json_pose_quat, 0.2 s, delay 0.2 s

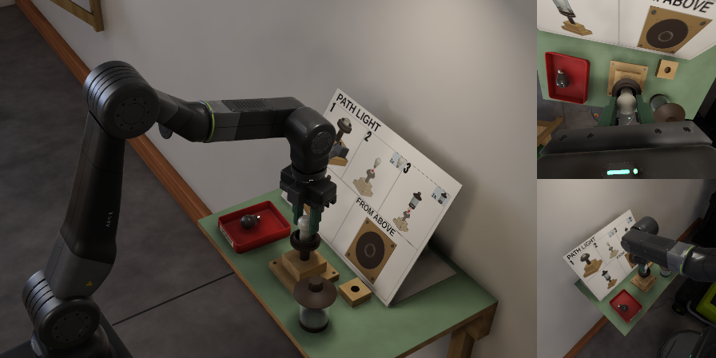R 556 -102 149, -1 0 -100, 19 -98 0, 33. Camera -167 -991 1167, 45 64 -62, 82 -58 0
{"arm": {"position": [0.556, -0.102, 0.149], "rotation": [0.001, -0.995, -0.095, 0.003], "gripper": 0.033}}

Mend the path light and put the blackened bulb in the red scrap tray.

{"arm": {"position": [0.557, -0.101, 0.148], "rotation": [0.001, -0.996, -0.094, 0.002], "gripper": 0.043}}
